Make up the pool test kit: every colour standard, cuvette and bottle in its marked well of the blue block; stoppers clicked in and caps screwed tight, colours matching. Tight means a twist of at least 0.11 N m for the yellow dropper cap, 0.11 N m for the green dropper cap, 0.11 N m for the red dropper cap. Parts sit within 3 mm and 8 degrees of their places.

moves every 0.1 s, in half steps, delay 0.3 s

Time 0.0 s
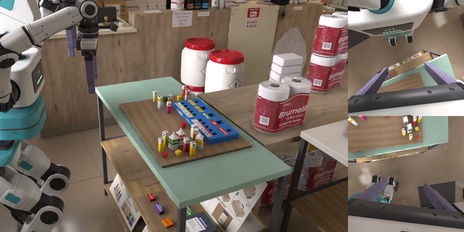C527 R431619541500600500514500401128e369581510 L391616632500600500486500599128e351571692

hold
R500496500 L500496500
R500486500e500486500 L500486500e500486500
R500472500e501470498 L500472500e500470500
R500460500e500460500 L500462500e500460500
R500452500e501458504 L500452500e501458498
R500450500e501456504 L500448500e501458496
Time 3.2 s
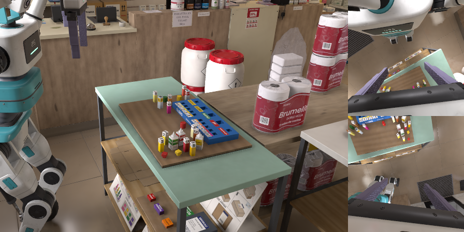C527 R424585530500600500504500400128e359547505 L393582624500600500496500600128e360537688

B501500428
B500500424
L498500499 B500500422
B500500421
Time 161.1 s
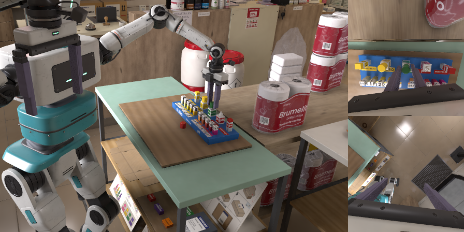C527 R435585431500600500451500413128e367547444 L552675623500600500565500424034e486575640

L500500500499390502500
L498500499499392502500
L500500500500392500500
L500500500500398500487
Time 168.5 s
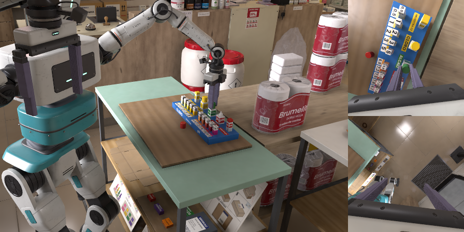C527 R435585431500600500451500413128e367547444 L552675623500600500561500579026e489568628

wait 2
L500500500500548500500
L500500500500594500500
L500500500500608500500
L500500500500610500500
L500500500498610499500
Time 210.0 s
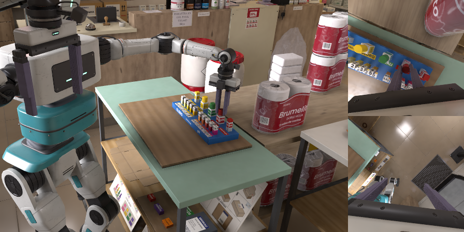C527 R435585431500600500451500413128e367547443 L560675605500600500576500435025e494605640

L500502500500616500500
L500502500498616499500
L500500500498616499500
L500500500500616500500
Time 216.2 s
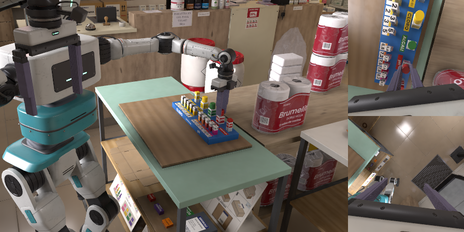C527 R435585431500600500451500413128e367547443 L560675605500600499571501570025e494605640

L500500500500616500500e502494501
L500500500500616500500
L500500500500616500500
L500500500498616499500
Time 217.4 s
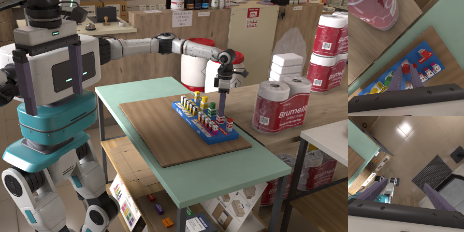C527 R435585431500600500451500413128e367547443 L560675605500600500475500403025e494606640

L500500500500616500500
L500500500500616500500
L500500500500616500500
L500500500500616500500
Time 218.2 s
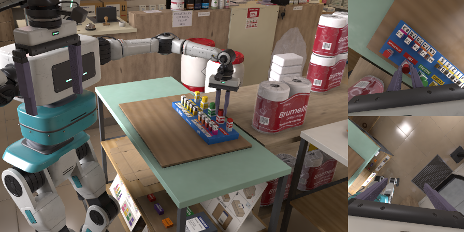C527 R435585431500600500451500413128e367547443 L560676605500600500411500545025e493606640

L500500500500616500500
L500500500500608500510
L500500500500568500509
hold
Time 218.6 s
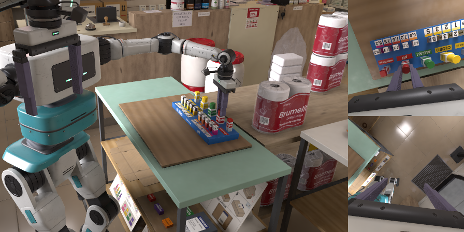C527 R435585431500600500451500413128e367547443 L560676605500600499479501598025e493606640

hold
hold
hold
hold
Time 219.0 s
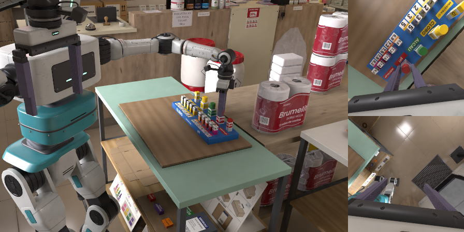C527 R435585431500600500451500413128e367547443 L560676605500600499530501595034e494606640

hold
L500500500500458500500
L500500500502414501500e502492501
L500500500502400501500
L500500500500398500500
L500500500500398500500
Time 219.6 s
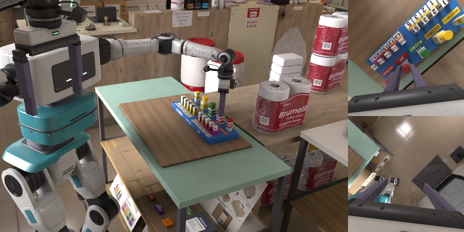C527 R435585431500600500451500413128e367547443 L560676605500600500508500600034e494606640

L500500500500398500500
L500500500500398500500
L500500500500400500500
L500500500500400500500
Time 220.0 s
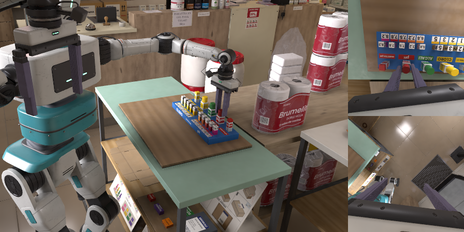C527 R435585431500600500451500413128e367547443 L560676605500600500436500576034e494605640

L500500500500398500500
L500500500500398500500
L500500500500398500500e499494502
L500502500500398500500
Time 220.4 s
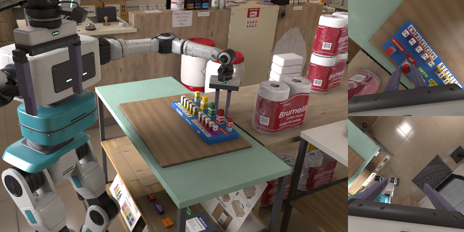C527 R435585431500600500451500413128e367547443 L560676605500600500400500509034e494606640

L500500500500406500483
L500500500500442500500
hold
L500500500500498500500
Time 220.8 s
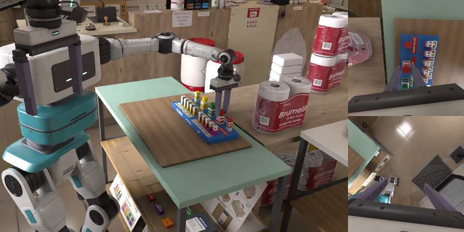C527 R435585431500600500451500413128e367547443 L560676605500600500423500437034e494605640

hold
hold
hold
L500500500500500500492
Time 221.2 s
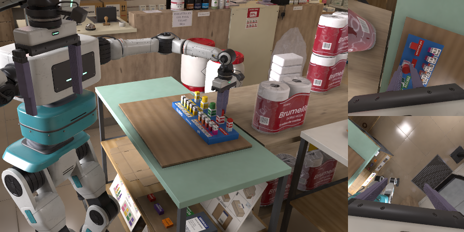C527 R435585431500600500451500413128e367547443 L560676605500600500434499424025e494605640

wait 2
L500500500500544500500
L500502500500588500500
L500502500500602500500
L500502500500602500500
L500502500500602500500
L500502500500602500500
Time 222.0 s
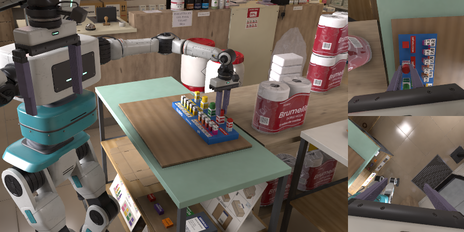C527 R435585431500600500451500413128e367547443 L560676605500600500409500459025e494606640

L500502500500602500500e499496502
L500502500500604500500
L500502500500604500500
L500504500500604500500
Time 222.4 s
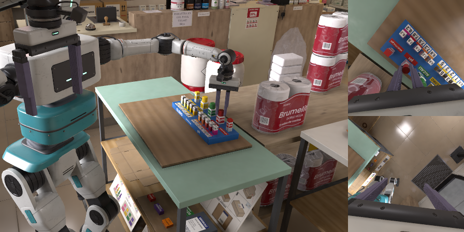C527 R435585431500600500451500413128e367547443 L560676605500600500406500535025e494606640

L500504500500604500500
L500504500500598500500
L500502500499570502500
L502502501500540500500
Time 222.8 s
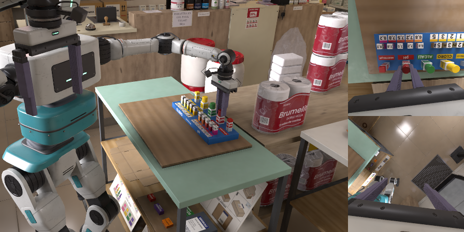C527 R435585431500600500451500413128e367547443 L560676605500600500458500591026e494606640

hold
L500502500500506500500
hold
hold
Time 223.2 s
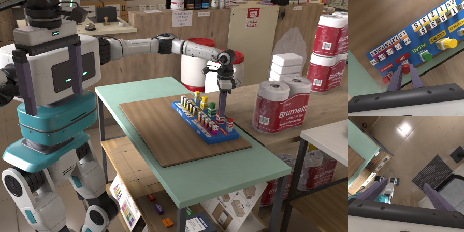C527 R435585431500600500451500413128e367547443 L560676605500600500501500600025e494606640

L500502500500502500515
hold
hold
hold
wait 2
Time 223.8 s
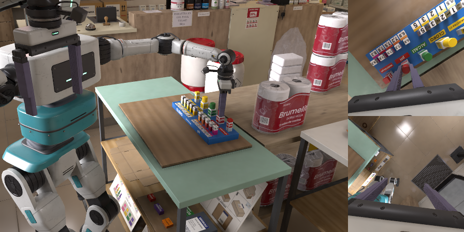C527 R435585431500600500451500413128e367547443 L560676605500600500502500600037e494606640

L500486500
L500460500500496500500
L499448504500474500500
Re500502500 L495454509499442502500e496480505
L493468519499420502500e491482512
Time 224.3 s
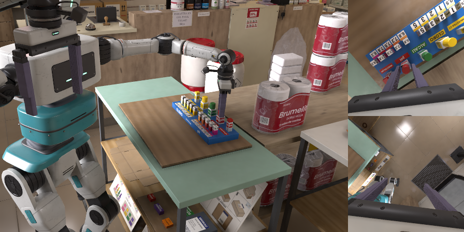C527 R436585431500600500451500413128e367547443 L560675605500600500503500600040e494606640

L489482530500414500500
L484494537500414500500
L484502539500414500500
L483508536502414501500
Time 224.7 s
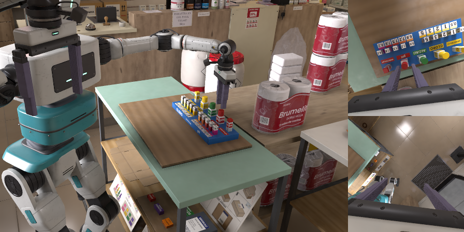C527 R435585431500600500451500413128e367547443 L559665607500600499465501594040e493602642

L484512537501416503500
L484512537499430502500
L484512539500456500500
L487508529500480500500
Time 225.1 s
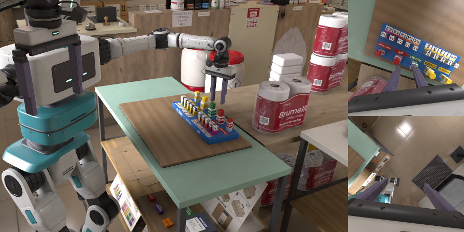C527 R435585431500600500451500413128e368547443 L556665615500600500414500552040e488603648

L493504512
hold
L501500498500500500500
L500500500
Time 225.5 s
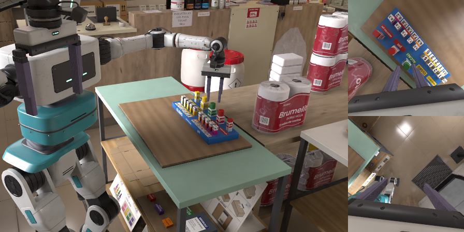C527 R435585432500600500451500413128e368547443 L552668623500600500402500517040e484604653

hold
L500512500
L500534500
L500540500
L500528500
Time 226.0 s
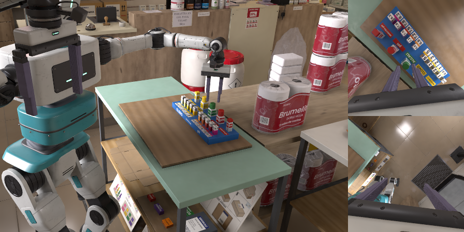C527 R435585431500600500451500413128e367547443 L552668623500600500401500517040e484604653

L501514498500500500477
hold
L500500500
hold
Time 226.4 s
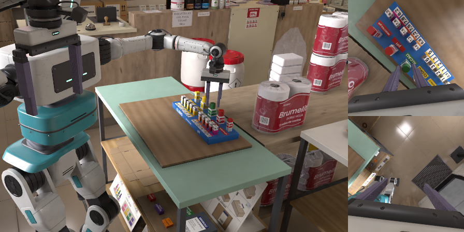C527 R436585431500600500451500413128e367547443 L552675623499600500401499517040e484605653

hold
hold
L500500500500514500491
L500500500500540500500
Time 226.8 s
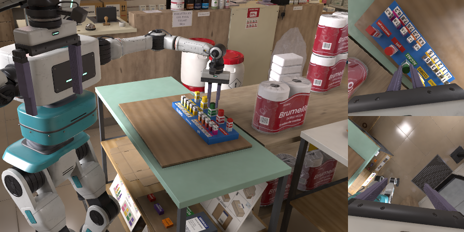C527 R435585431500600500451500413128e367547443 L552675623500600500401500517025e484605653

L500502500500558500500
L500502500500564500500
L500502500500556500500
L500502500500540500500
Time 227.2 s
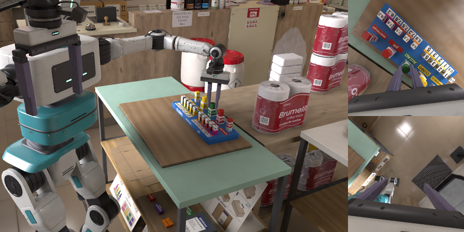C527 R435585431500600500451500413128e367547443 L552675623500600500407500536026e484605653

L500502500500524500500
hold
L500502500500504500500
hold
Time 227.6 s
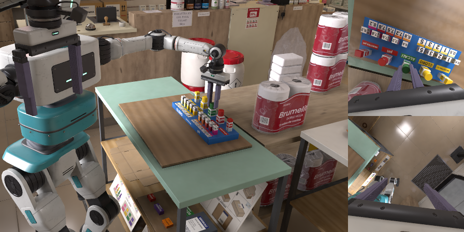C527 R435585431500600500451500413128e367547443 L552675623500600500425500566026e484606653

hold
L500502500500502500515
hold
hold
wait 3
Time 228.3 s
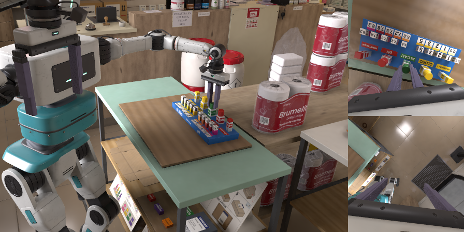C527 R435585431500600500451500413128e367547443 L552675623500600500426500567025e484606654

L500484500500502500500
L500458500
L482438496500508500500
L452432491500520500500
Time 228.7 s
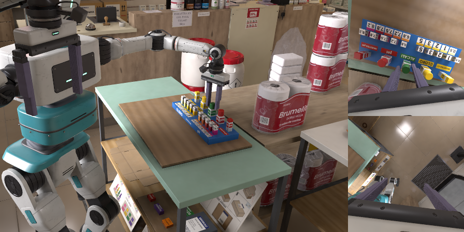C527 R435585431500600500451500413128e367547443 L552675623500600500426500568040e484606653

L426436488500526500520
L408444483499528502500
L402454481499526502500
L406462483499526502500
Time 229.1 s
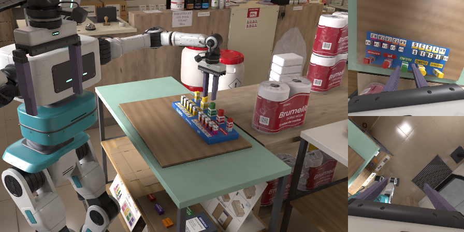C527 R436585431500600500451500413128e368547443 L545662622500600500434500575040e481604656

L420470486499520502500
L438478488499512504500
L460486492
L484494496
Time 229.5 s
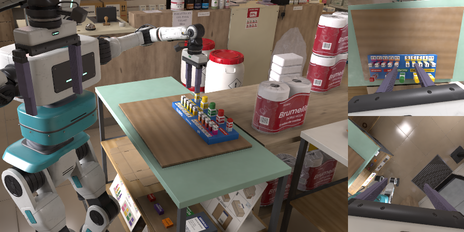C527 R435585431500600500451500413128e368547443 L525652618501600500450501587060e470604665

L496500499
hold
hold
hold
